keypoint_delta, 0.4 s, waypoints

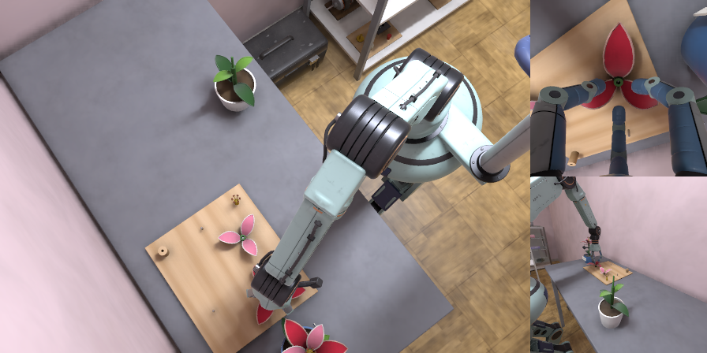R 15 1286 104, -1 100 0, -40 0 -92, 37, tips 0 -27 146, 23 13 147, -23 13 146. Base. Camera 2160, 0 96 29, 100 0 0

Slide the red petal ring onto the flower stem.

R497538502501500498501500498t500500500i500500500m500500500
